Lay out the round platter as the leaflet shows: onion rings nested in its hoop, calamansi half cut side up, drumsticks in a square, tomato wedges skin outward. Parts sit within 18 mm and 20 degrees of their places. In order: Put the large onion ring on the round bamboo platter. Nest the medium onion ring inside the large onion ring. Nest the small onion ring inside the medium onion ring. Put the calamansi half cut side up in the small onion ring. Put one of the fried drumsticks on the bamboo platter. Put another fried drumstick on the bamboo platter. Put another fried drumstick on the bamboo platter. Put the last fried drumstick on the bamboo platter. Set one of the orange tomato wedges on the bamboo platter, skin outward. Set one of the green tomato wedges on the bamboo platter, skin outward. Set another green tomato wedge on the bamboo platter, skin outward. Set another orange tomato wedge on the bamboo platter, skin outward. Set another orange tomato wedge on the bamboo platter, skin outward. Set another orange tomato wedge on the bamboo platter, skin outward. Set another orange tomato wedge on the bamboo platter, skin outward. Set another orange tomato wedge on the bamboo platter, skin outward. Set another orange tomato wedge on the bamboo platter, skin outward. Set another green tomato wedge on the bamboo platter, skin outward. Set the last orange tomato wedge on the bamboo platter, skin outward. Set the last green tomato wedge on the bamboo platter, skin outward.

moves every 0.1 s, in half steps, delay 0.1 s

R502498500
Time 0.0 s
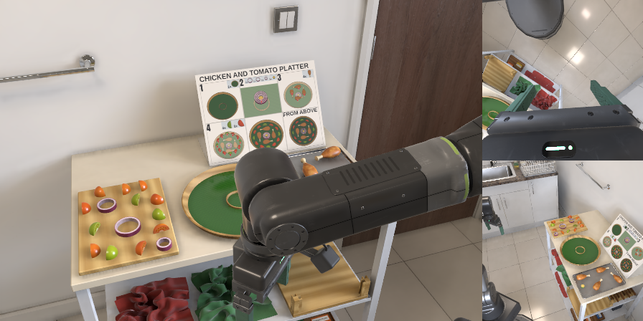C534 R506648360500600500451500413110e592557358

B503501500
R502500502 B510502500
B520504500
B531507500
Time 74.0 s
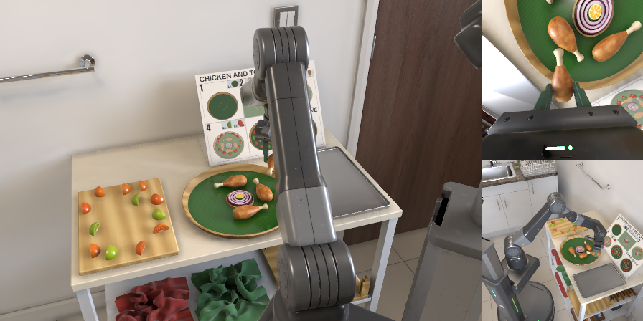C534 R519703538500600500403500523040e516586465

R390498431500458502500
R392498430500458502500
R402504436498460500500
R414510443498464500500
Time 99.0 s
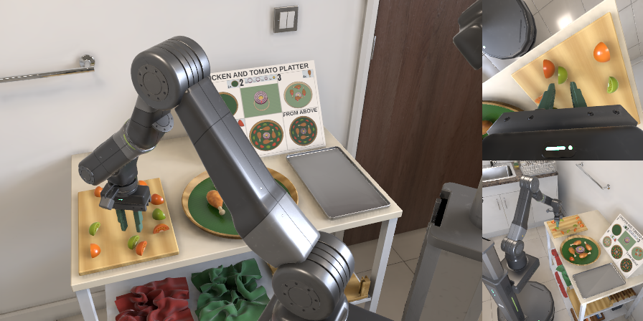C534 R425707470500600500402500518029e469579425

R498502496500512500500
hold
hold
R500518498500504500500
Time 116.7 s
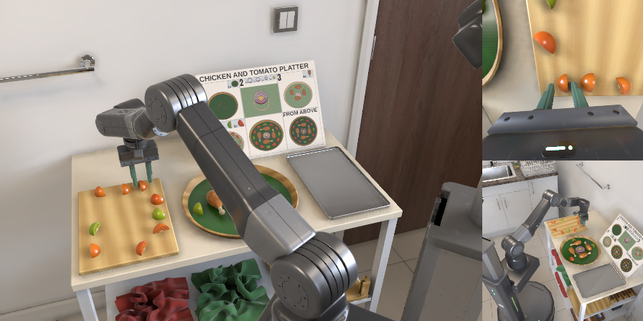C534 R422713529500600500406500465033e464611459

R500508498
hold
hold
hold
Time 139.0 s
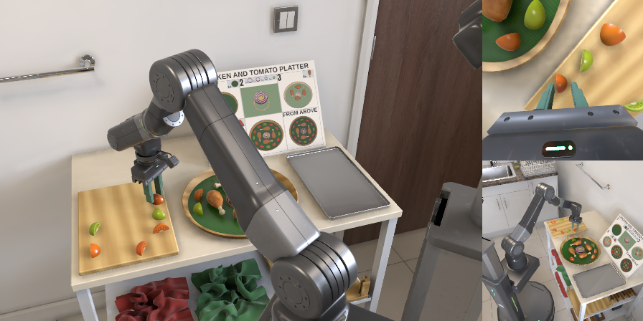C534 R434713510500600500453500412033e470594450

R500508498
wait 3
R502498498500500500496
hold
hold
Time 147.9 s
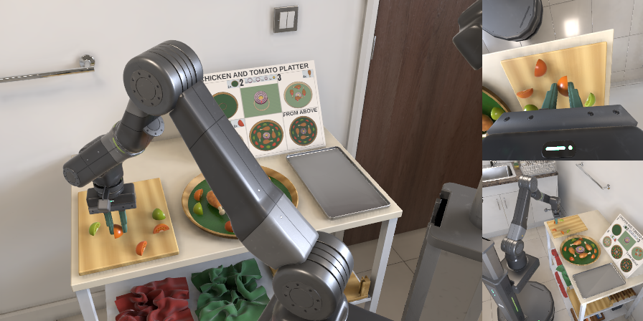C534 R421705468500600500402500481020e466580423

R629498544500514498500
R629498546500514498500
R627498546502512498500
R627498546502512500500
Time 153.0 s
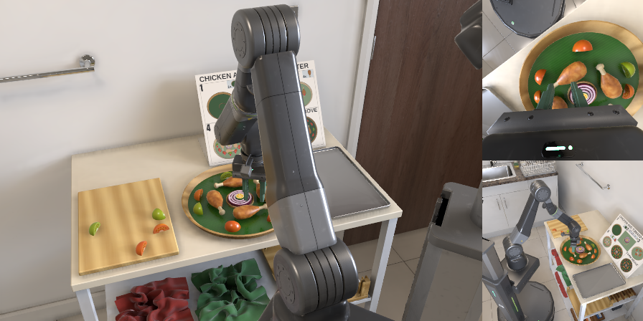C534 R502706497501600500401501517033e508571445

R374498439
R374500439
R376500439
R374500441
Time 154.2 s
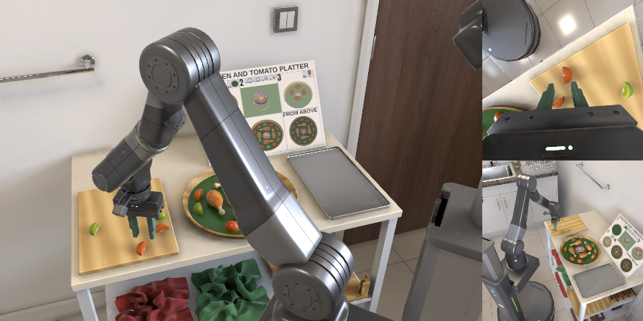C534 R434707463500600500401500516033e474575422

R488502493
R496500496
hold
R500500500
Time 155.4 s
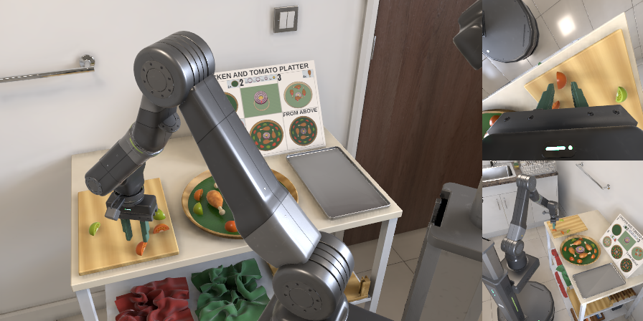C534 R431707462500600500401500516033e472576421

hold
R502518500
R502534500
R502538500
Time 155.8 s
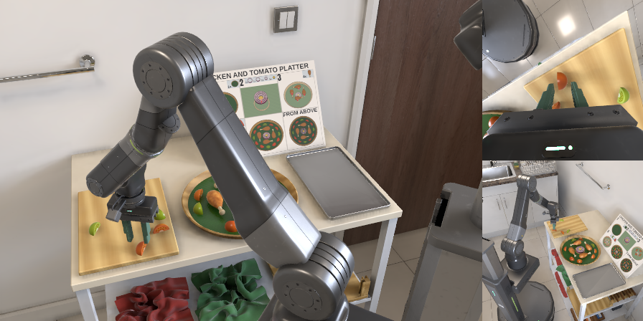C534 R431710462500600500401500516033e471577422

R502530500500500500484
R502518500
R502508498
R502502498
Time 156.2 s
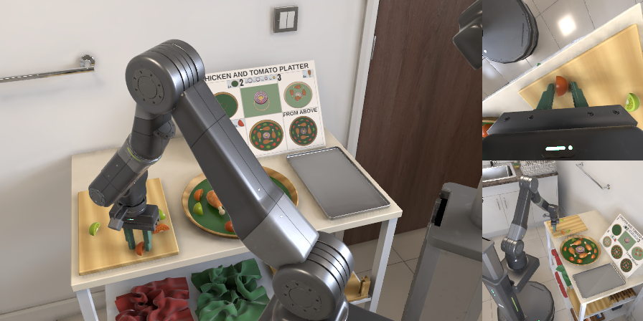C534 R431716462500600500401500516033e467580424

hold
hold
hold
R502498500500500500496
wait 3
R500478498
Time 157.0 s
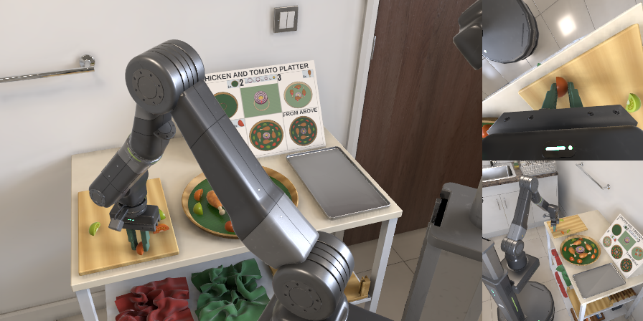C534 R431716462500600500401500516020e467580424

R502458500500498500500
R510454503500494500500
R519464511500488500500
R537472522500476500500
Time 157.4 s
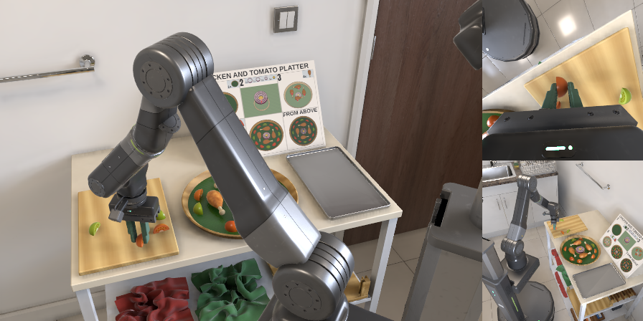C534 R433709463500600500401500512020e471577422

R556478533500464500500
R577488543500450500500
R589494553500440498500
R598498558502436498500
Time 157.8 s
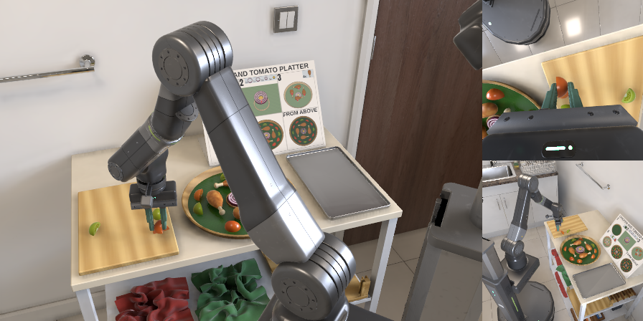C534 R445705471499600500402499482020e479573425

R598500558502436500500
R589506553500440500500
R579512545500448498500
R562518536502458498500
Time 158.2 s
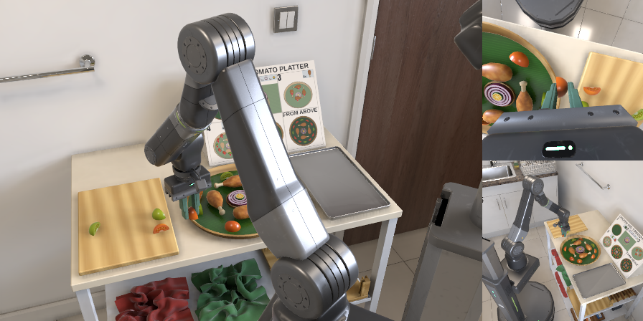C534 R465706483499600499419499441020e488572433

R548522527502468500500
R533520518502478500500
R523516511500486500500
R512508505500492500500
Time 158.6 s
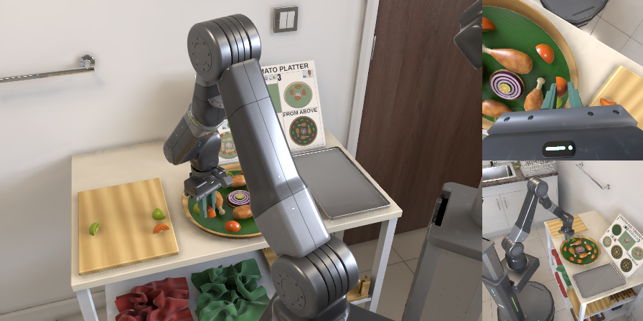C534 R474710489500600500434500425020e490574440

R504504502
hold
hold
hold
hold
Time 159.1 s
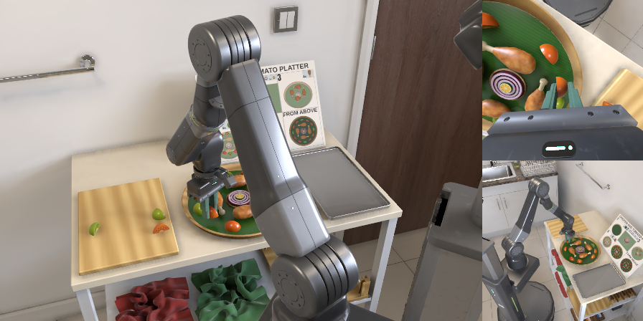C534 R475711490500600500435500424020e491575442

hold
R500498496
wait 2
R502498498500498500500
hold
R502500498
R500510498
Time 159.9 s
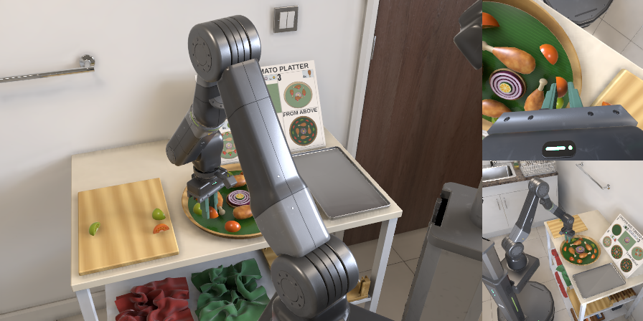C534 R475711489500600500436500423020e491575441

R502522498
R502528498
R502528498502500500510
R500518498502500500509
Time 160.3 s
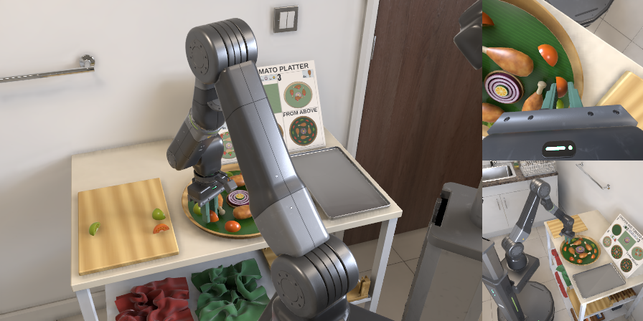C534 R475715490500600500436500423020e489577444

R500508498
hold
hold
hold
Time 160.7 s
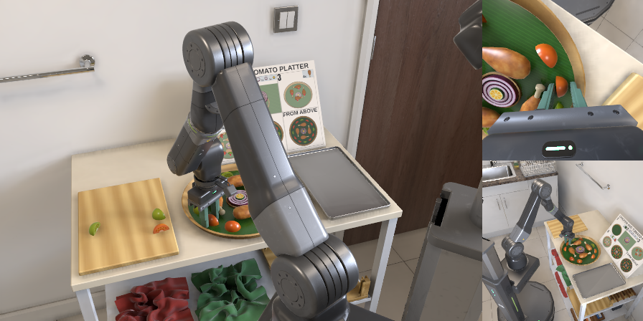C534 R475718490500600500436500423029e487579445

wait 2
R502476498
R500454498
R492448498
R480456499500500500504
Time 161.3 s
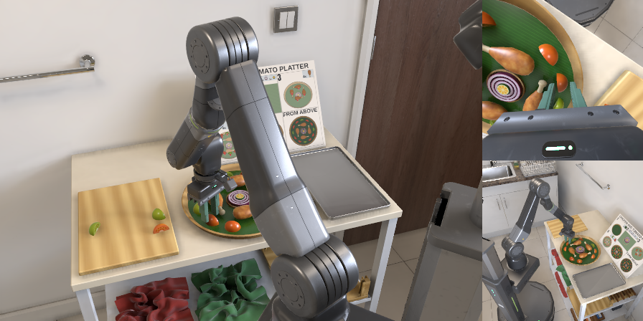C534 R475712489500600500436500423029e490576442

R460466502498498500500
R440474506500496500500
R416486509500496500500
R402494510500494500500
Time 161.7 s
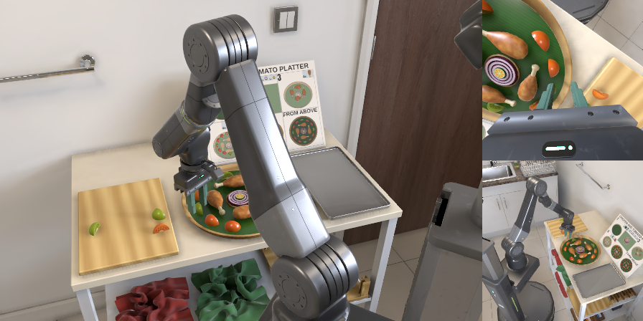C534 R465706490500600500437500422033e489574438

R402500510500494500500
R414502507500496500500
R432504506500496502500
R448506505
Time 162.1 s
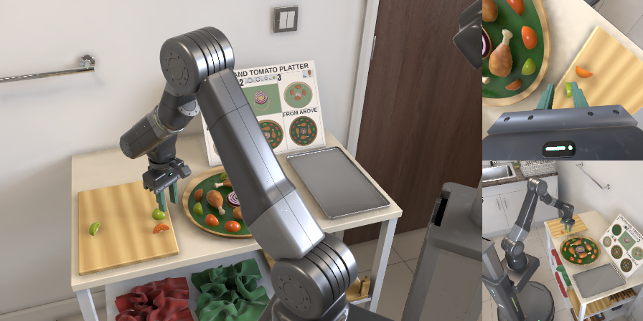C534 R445706492501600500440500420033e479579438

R464506502
R476504501500498500500
R488502499
hold
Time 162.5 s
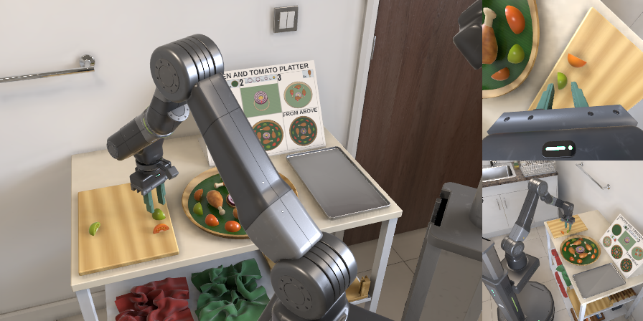C534 R437707493500600500442500419033e474583439

hold
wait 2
R502516500500502500500
R502534500
R502538500500502500500
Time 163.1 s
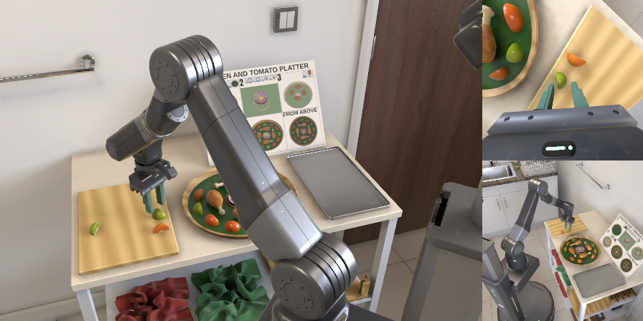C534 R437709493500600500441500419033e473584439

R500530498502502502483
R500518498
R502508498500500500500
hold
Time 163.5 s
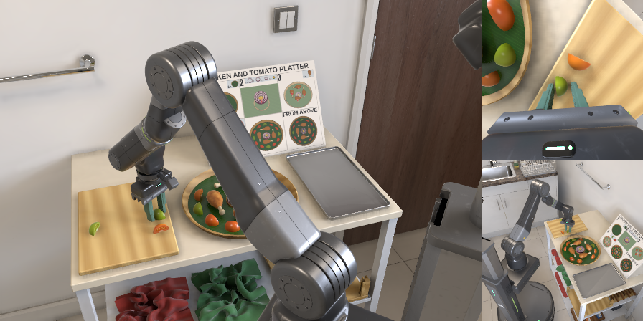C534 R437715493500600500440500420025e471587441

hold
R500500498
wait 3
R500478498
R502458498
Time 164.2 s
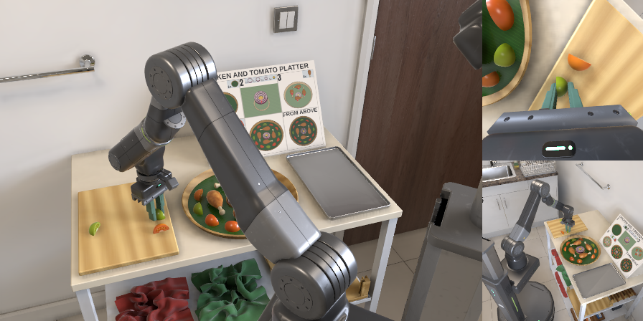C534 R437716493500600500440500420020e471588442

R512454497500496500500
R526462494500490500500
R548472491500480500500
R569478488500472500500
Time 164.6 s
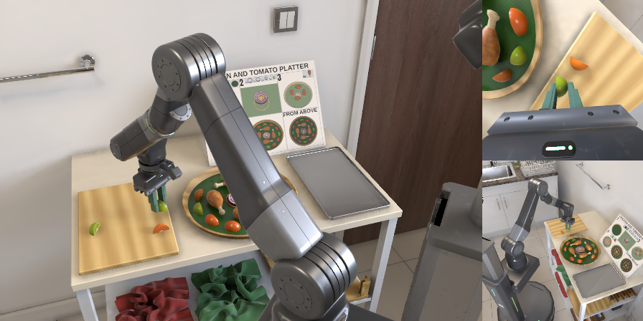C534 R441707493500600500445500417020e475582439

R595486486500462500500
R615494483500454500500
R623498481500450500500
R623498479500450498500
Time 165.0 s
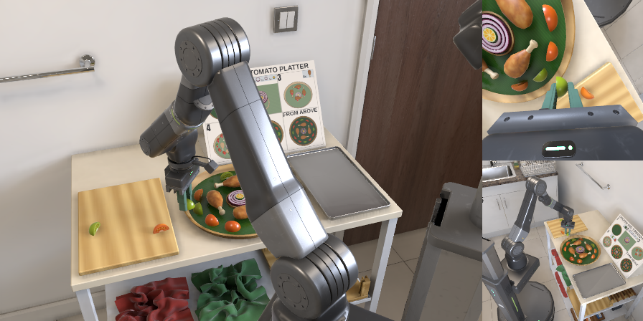C534 R462705490499600500472500404020e486575437

R623498479502450498500
R623500481502450498500
R613506481500454498500
R599512484500458498500
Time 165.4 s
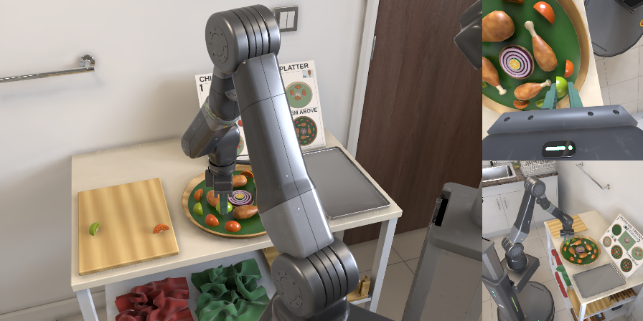C534 R488705486500600500508500400020e498569437

R579518487500466500500
R561522488500476500500
R542522491500484498500
R526516494500488498500
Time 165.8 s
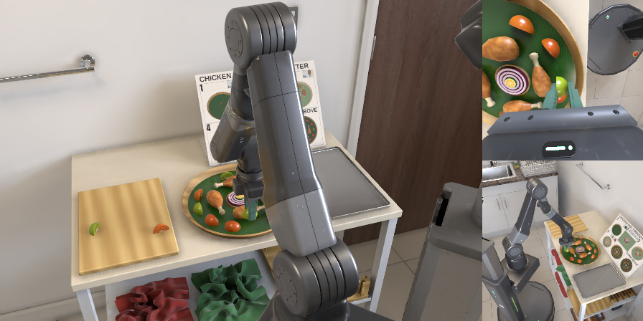C534 R504709484500600500530500405020e506569440

R514508497
R508504498502498500500
hold
hold
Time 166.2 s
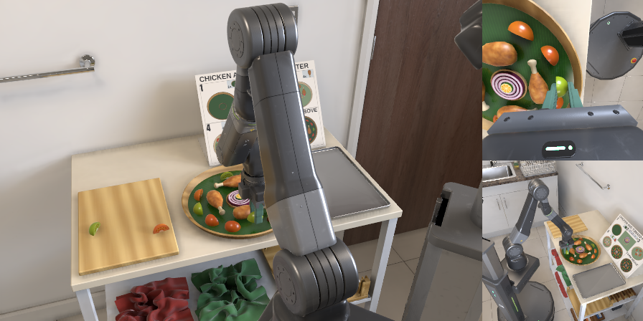C534 R507711484500600500534500406020e507570442

hold
R500510496
R500524496
R500530498
R500526500500500500510
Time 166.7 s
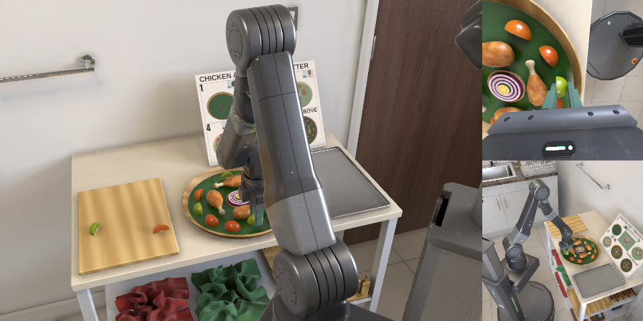C534 R507714484500600500534500406020e506571444

R500518498500500500509
R500508498
R500502498
hold
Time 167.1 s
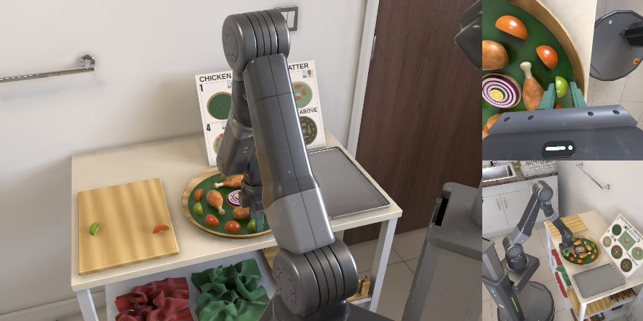C534 R507718484500600500534500406029e504574448

hold
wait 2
R500476498
R498454498
R488448497
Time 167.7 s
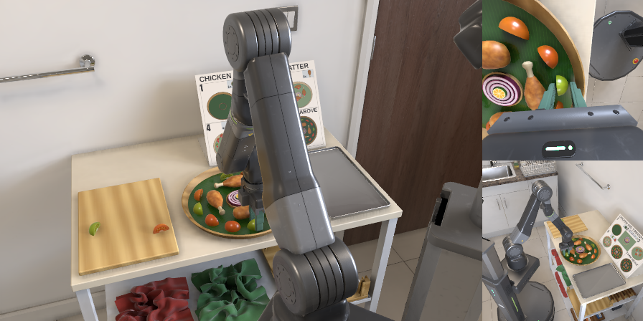C534 R507715484500600500534500406029e505573446

R474458496500498500504
R448466495
R420474495500498500500
R387484495500496500500
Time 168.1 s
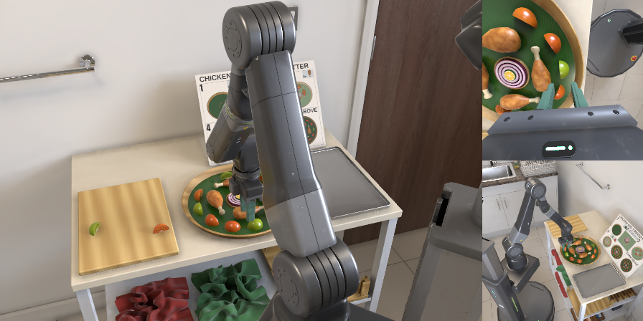C534 R498707483500600500535500406033e505568438

R367494494500496500500
R357498493500496502500
R357500493500494502500
R369502494
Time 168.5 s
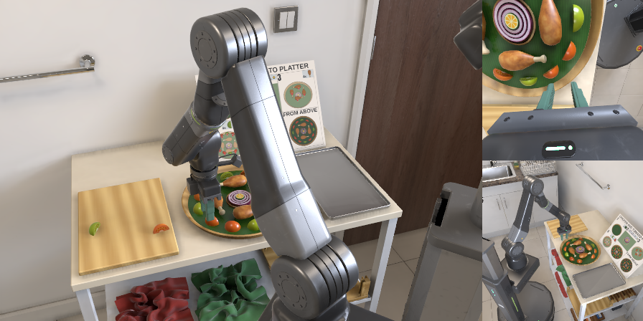C534 R470705482500600501538500407033e493570433

R385504495498496502500
R408504496
R430506496500498502500
R452506497
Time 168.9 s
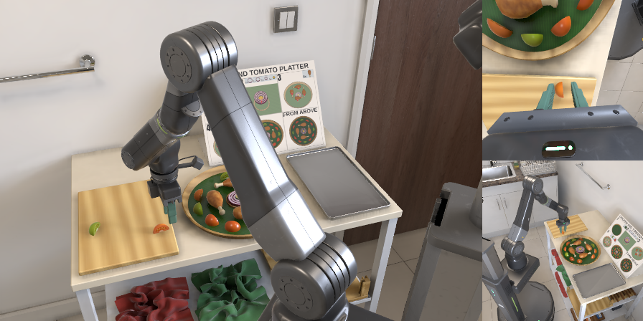C534 R447706481500600500540500408033e480575432

R470504498
R484502499
R494500498500498500500
hold
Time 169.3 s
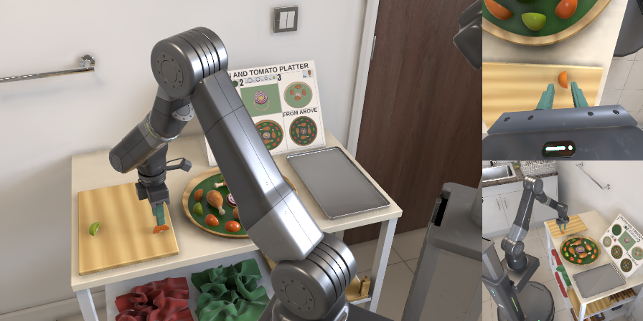C534 R441707481500600500541500409033e476578432

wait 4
R502500500
hold
hold
hold
R502516500500502500500
R502534500
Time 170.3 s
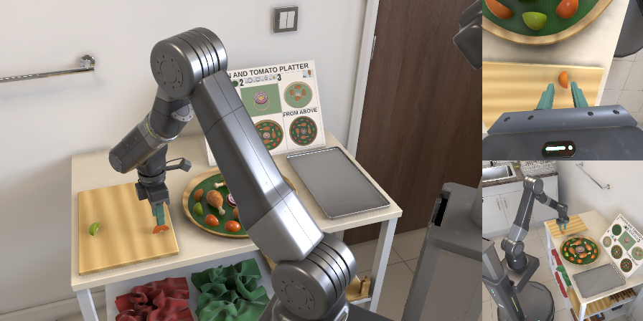C534 R441707481500600500541500409033e476578432

R502538500
R502530500500500500484
R502518498
hold
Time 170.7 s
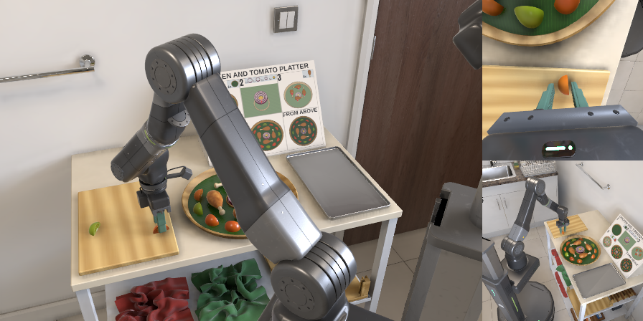C534 R442715481500600500541499409033e473582435

R500500498
hold
hold
R502500500500500502496
hold
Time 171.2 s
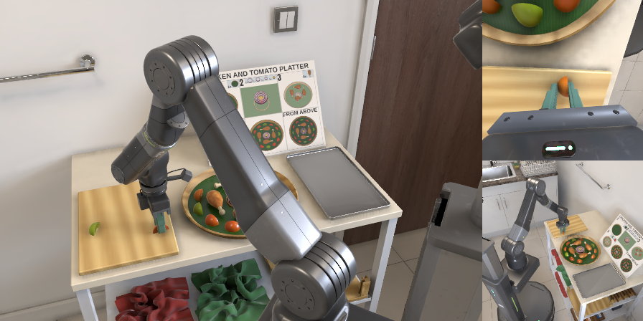C534 R441716481500600500541500409020e472582435

hold
hold
R502478498
R502458500
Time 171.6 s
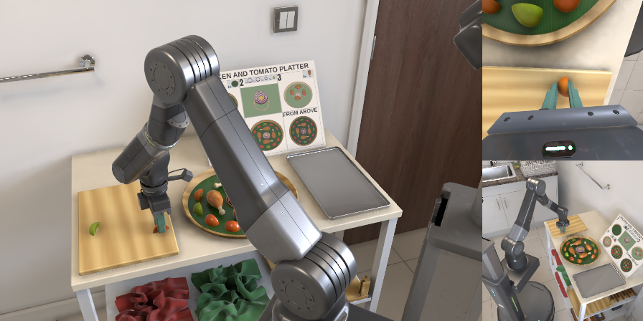C534 R442716481500600500541500409020e472582436

R506454508502498500500
R513462521500494498500
R525472543500490498500
R538478564500484500500
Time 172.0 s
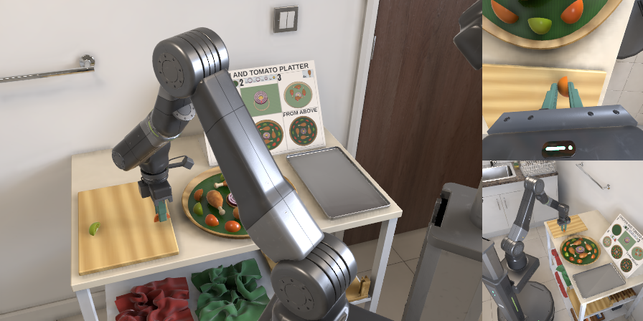C534 R443707484500600500543500410020e477578434

R553488589500478500500
R563494608500474500500
R567498616500472500500
R567500614502472500500
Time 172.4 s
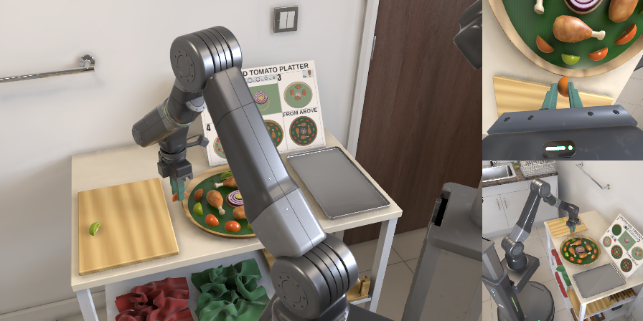C534 R454705505500600499558499418020e482581443

R562504602502474500500
R556510591502476500500
R545518573502480500500
R533522556502486500500
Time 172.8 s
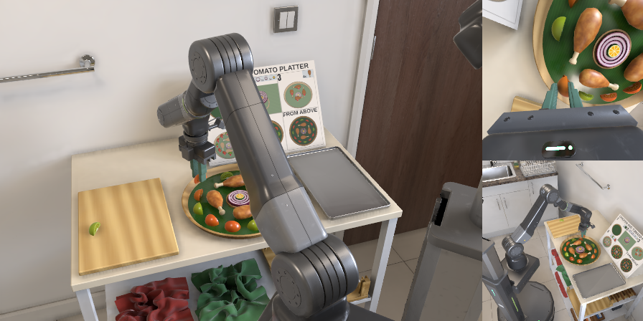C534 R467707527500600499572500431020e488588457

R522520537502492500500
R513516523502494500500
R507508512
R504502504
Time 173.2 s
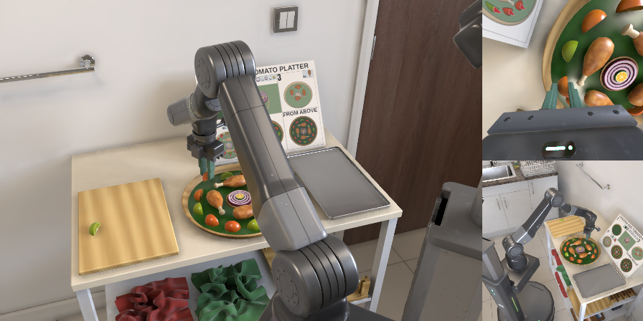C534 R471711534500600500576500436020e490594464

R502500498500500500500
hold
hold
hold
hold
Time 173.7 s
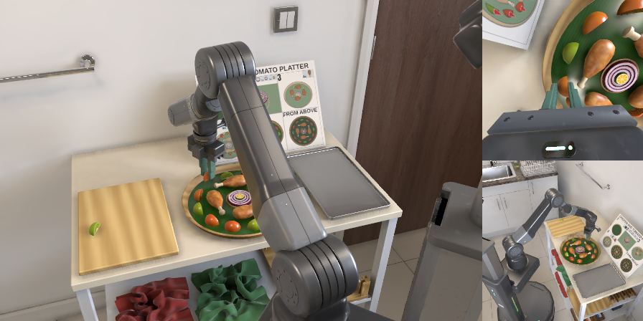C534 R471711535500600500577500436020e490595464

hold
R500496498
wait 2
R500498496
hold
R500500498
R500510498
R502522498
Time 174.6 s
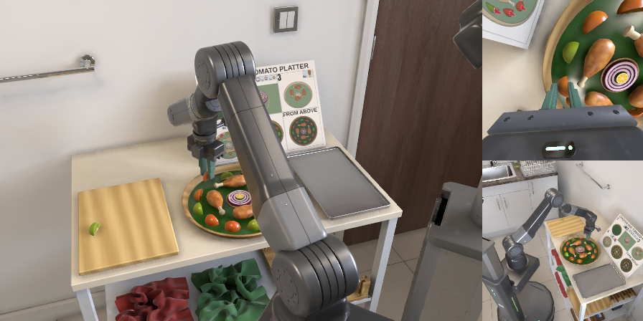C534 R471711535500600500577500436020e490595464

R502528498
R500528498500500500510
R500518496500500500509
R500508498
